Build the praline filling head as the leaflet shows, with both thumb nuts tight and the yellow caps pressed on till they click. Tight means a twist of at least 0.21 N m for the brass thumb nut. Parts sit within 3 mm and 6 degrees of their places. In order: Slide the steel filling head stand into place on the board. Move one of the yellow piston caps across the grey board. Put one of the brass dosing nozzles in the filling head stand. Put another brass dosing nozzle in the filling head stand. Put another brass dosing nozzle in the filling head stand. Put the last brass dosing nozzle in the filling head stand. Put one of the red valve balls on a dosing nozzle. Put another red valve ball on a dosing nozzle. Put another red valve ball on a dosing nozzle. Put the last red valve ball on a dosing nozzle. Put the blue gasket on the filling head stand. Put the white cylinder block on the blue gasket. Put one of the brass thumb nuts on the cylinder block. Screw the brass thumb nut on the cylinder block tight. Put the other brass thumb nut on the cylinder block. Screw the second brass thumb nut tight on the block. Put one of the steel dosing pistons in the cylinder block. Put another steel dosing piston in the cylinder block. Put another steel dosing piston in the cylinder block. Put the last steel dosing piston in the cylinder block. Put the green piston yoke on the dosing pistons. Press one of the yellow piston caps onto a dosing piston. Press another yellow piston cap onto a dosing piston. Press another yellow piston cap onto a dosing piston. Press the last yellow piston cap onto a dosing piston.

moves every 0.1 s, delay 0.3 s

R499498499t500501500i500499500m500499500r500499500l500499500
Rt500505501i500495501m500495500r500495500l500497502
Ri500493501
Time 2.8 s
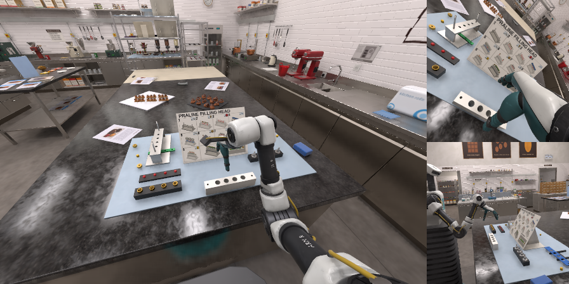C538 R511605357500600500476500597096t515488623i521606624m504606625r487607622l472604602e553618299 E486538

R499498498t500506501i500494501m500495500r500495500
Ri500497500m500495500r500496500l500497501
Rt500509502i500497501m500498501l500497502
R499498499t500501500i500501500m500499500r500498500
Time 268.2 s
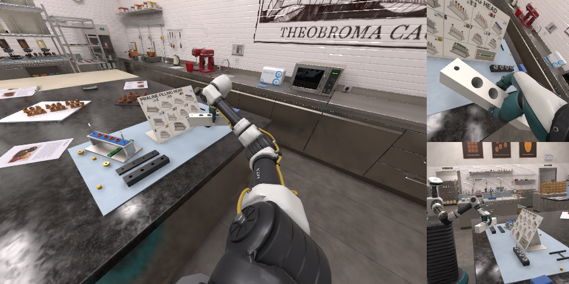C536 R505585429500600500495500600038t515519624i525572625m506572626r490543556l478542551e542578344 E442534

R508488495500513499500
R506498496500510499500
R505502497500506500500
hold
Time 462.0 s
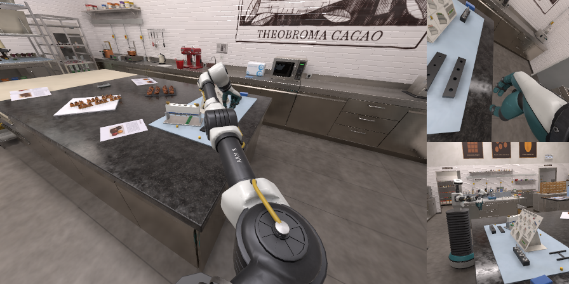C536 R526579443500600501576500565028t515525624i523569625m507568625r490540567l478539560e507554347 E442534

B469466511
B469466511
B471468511
B472469510
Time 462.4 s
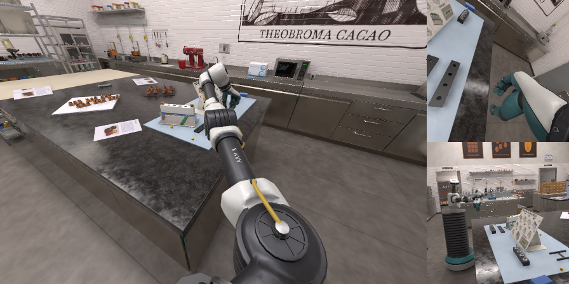C536 R526579443500600501576500565028t515525624i523569625m507568625r490540567l478539560e508554348 E442534

B474471509
B476474509
B478476508
B480479507
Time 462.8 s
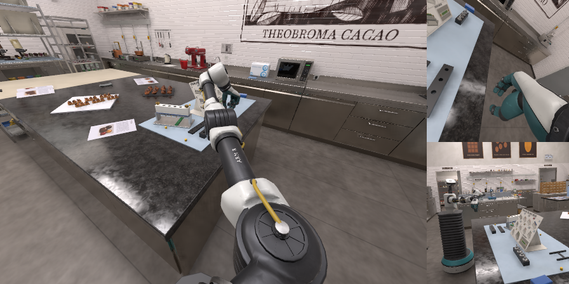C536 R526579442500600501576500565028t515525624i523569625m507568625r490540567l478539560e507554348 E442534

B483482506
B486485505
B489488504
B493492503
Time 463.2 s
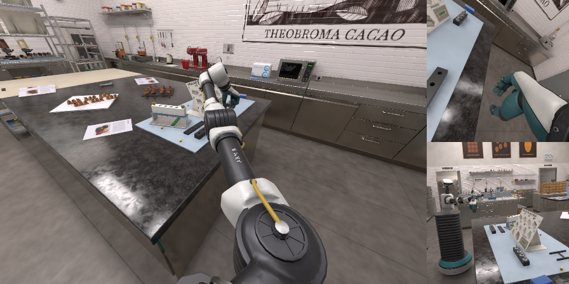C536 R525579442500600500576500565028t515525624i523569625m507568625r490540567l478539560e507554348 E442534

B496496502
B499498500
B500498500
B500495501
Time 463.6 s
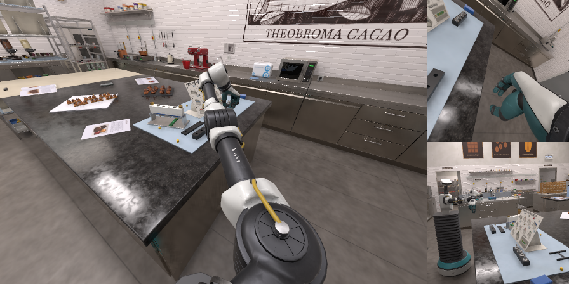C536 R525579442500600501576500565028t515525624i523569625m507568625r490540567l478539560e507554348 E442534

B499492502
B498489502
B498487503
B498484503
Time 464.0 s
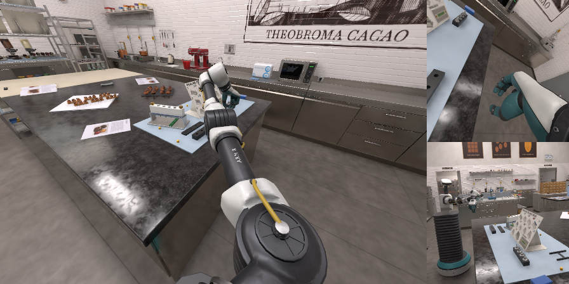C536 R526579443500600501576499565028t515525624i523569625m507568625r490540567l478539560e508554348 E442534

B498482504
B497479504
B497477505
B497474506
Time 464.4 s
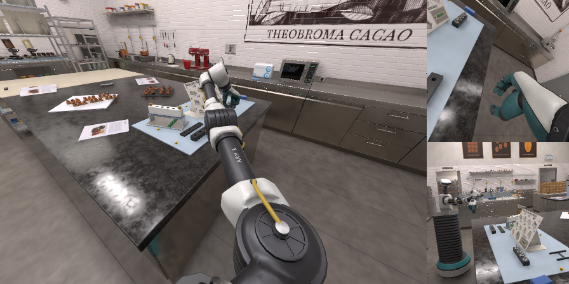C536 R526579443500600501576500565028t515525624i523569625m507568625r490540567l478539560e508554348 E442534

B497472506
B496469506
B496467507
B495465508
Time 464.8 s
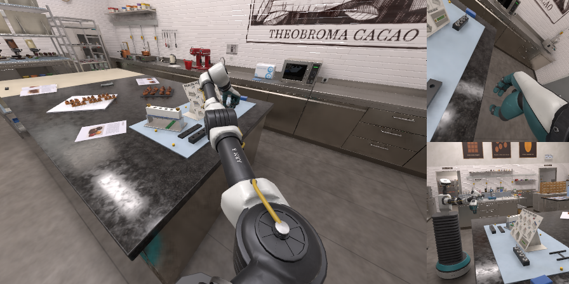C536 R526579443500600501576500565028t515525624i523569625m507568625r490540567l478539560e508554348 E442534

B495463508
B495462508
B495459508
B495458509
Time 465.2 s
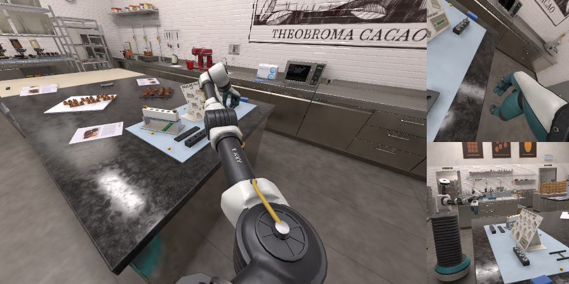C536 R526579443500600500576500565028t515525624i523569625m507568625r490540567l478539560e508554348 E442534

B495456509
B494455510
B494454510
B494452510
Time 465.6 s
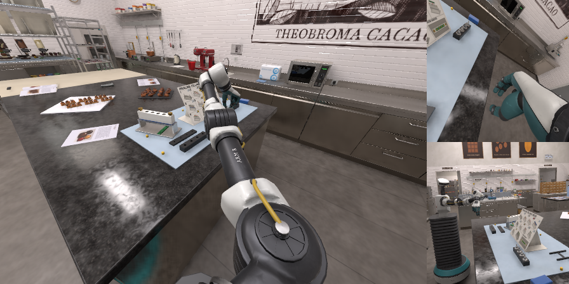C536 R526579443500600501576500565028t515525624i523569625m507568625r490540567l478539560e508554348 E442534

B494452510
B494451510
B494450510
B494449511
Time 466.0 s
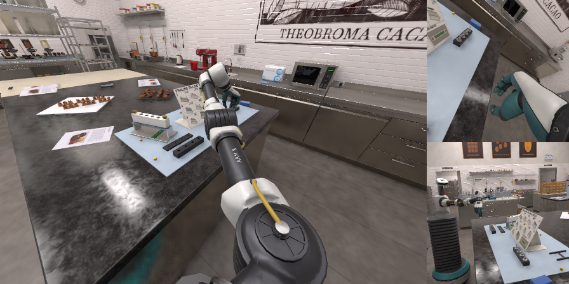C536 R526579443500600501576500565028t515525624i523569625m507568625r490540567l478539560e508554348 E442534

B494449511
B493448511
B493449510
B494448511
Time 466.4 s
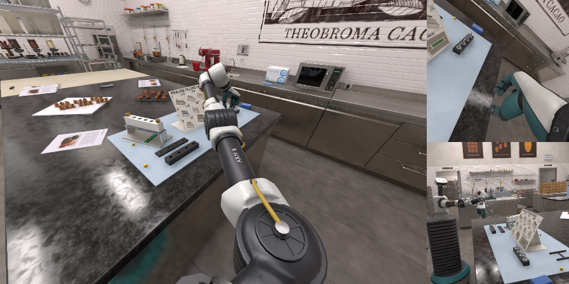C536 R526579443500600501576500565028t515525624i523569625m507568625r490540567l478539560e507554346 E442534

B494449511
B494448511
B494449511
B494450511
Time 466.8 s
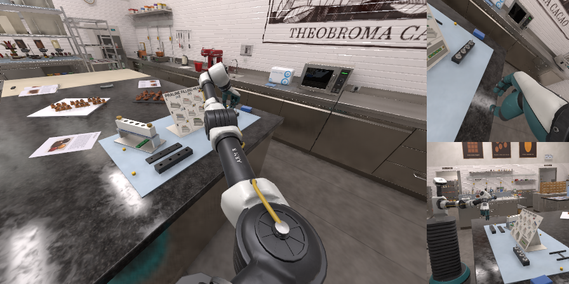C536 R526579443500600501576500565028t515525624i523569625m507568625r490540567l478539560e508554348 E442534

B494451510
B494451510
B494453510
B494454510
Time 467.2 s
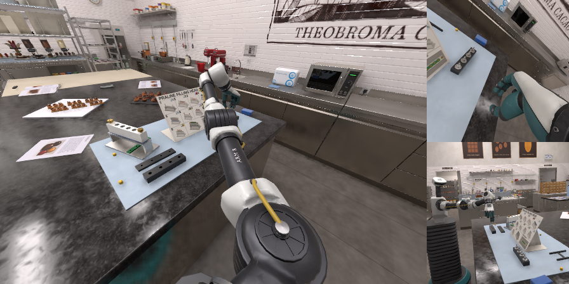C536 R526579442500600501576500565028t515525624i523569625m507568625r490540567l478539560e508554348 E442534

B494455509
B494456509
B495458509
B495460509
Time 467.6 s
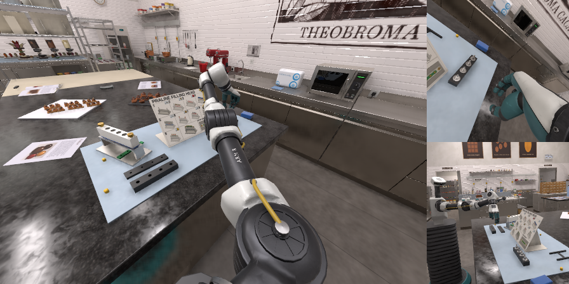C536 R526579442500600501576500565028t515525624i523569625m507568625r490540567l478539560e508554348 E442534

B495462508
B495463508
B496465507
B496467507
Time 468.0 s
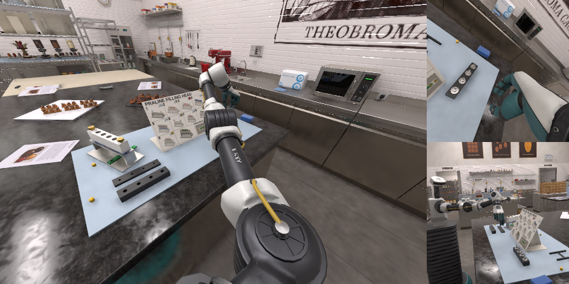C536 R526579442500600500576500565028t515525624i523569625m507568625r490540567l478539560e507554346 E442534

B496469506
B496472506
B497474505
B497477505
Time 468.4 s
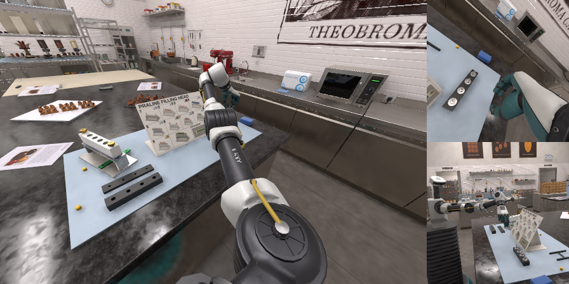C536 R526579442500600500576500565028t515525624i523569625m507568625r490540567l478539560e508554348 E442534

B497479505
B498482504
B498484503
B498487502
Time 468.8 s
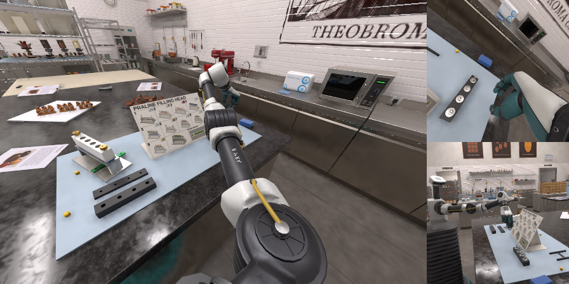C536 R526579442500600500576500565028t515525624i523569625m507568625r490540567l478539560e507554347 E442534

B499489502
B499492502
B499495502
hold
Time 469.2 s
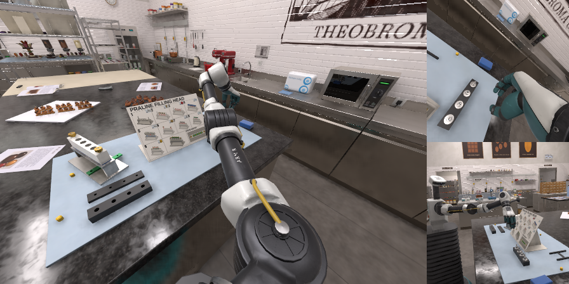C536 R526579442500600500576500565028t515525624i523569625m507568625r490540567l478539560e507554347 E442534

hold
hold
hold
hold
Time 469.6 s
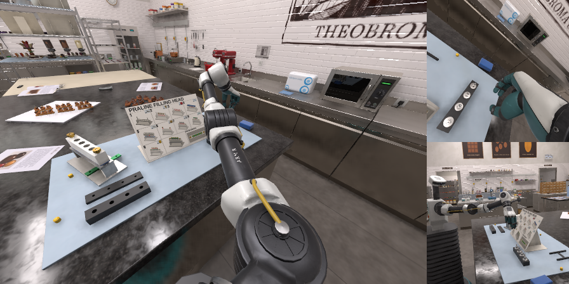C536 R526579442500600501576500565028t515525624i523569625m507568625r490540567l478539560e508554348 E442534

hold
hold
hold
R498496496500497500500
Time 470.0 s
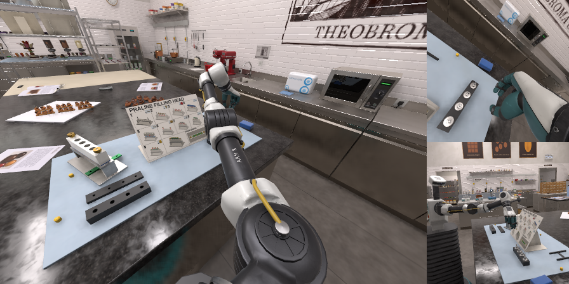C536 R526579443500600501576500565028t515525624i523569625m507568625r490540567l478539560e508554348 E442534

R494496496500494500500
R490502496500489500500
R486510496500486500500
R484517496500482500500
R482520496500481500500
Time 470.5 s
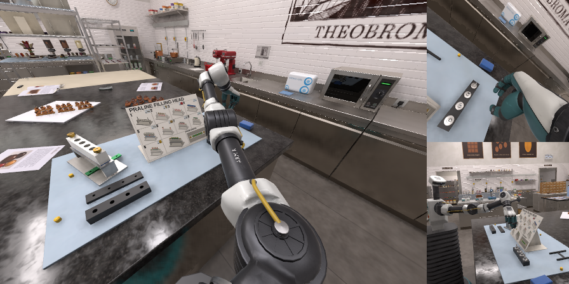C536 R525578443500600500573500568028t515525624i523569625m507568625r490540567l478539560e508555348 E442534

R481524496500480500500
R480526497500480501500
R481529497500480501500
R481531497500480500500
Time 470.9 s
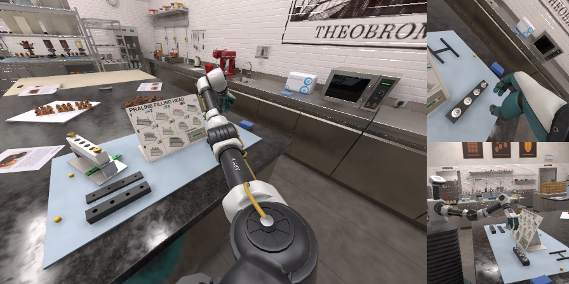C536 R517586442501600500553500585028t515525624i523569625m507568625r490540567l478539560e514573347 E442534

R482534497500481500500
R484533498500483501500
R487531498500486501500
R490528498500489501500
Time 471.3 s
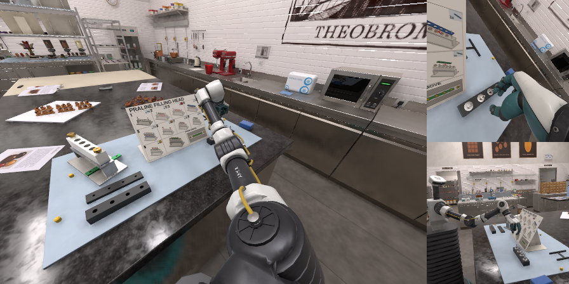C536 R510597442501600500531500595028t515525624i523569625m507568625r490540567l478539560e520581346 E442534

R493522498501493500500
R497515498
R499507497
hold
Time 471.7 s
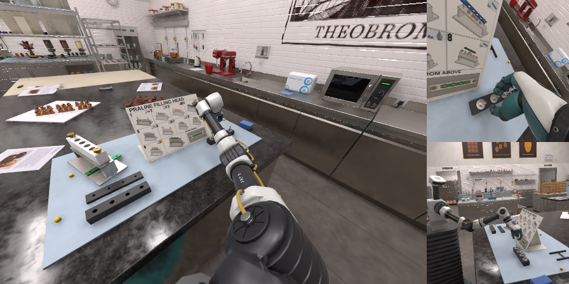C536 R504612442500600500510500600028t515525624i523569625m507568625r490540567l478539560e525589343 E442534

hold
hold
hold
hold
